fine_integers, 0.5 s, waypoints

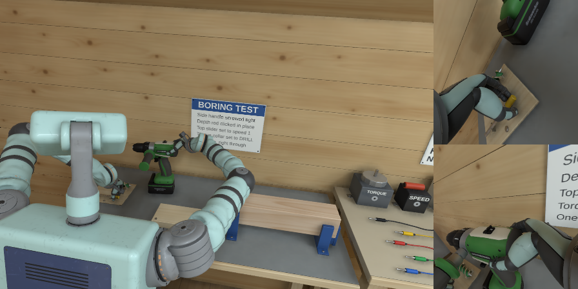R 694 9 217, -13 82 -55, 99 16 0, 53, tips 14 7 104, 19 73 105, 4 73 106. L 567 218 20, -1 21 -98, -100 0 0, 23, tips 13 -22 105, 18 -58 105, 3 -58 105. Base. Camera -345 -344 776, 89 12 -43, 16 -99 5
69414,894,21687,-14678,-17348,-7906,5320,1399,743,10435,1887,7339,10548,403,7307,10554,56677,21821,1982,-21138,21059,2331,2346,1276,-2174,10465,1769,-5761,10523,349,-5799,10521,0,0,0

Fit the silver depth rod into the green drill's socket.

69484,902,21585,-14634,-17275,-7898,3766,1369,4389,9504,1833,5046,10246,416,6107,10356,56700,21800,1947,-21140,21065,2318,555,1395,-3407,10146,1764,-4948,10305,368,-5416,10411,-5,5,4
